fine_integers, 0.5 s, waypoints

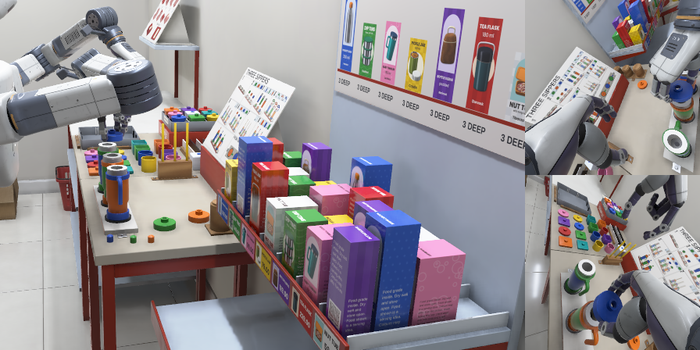R 373 92 1067, 1 0 -100, 64 77 1, 50, tips 15 15 124, 24 81 125, 6 80 125, -10 43 56, -22 41 51. L 443 250 1162, 0 0 -100, -77 64 0, 57, tips 15 -10 125, 24 -82 125, 6 -83 125, -9 -40 66, -21 -39 59. Base. Camera 228 -1577 1471, 32 90 -29, 95 -32 5
37318,9207,106696,10682,29503,85,5034,1509,1523,12442,2392,8101,12528,623,8015,12549,-1000,4338,5568,-2171,4148,5106,44341,24961,116204,-13246,28447,-7,5710,1519,-1043,12459,2416,-8245,12532,639,-8261,12523,-948,-3999,6561,-2097,-3917,5930,0,0,0

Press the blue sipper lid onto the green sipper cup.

37698,9149,104802,10908,30205,-832,3547,1831,5435,11222,2174,5901,12126,591,5916,11951,-1014,4369,5546,-2129,4146,5105,44322,24955,116212,-13243,28446,-14,5718,1517,-1052,12460,2414,-8262,12533,636,-8277,12526,-953,-3989,6558,-2161,-3907,5875,0,3,1
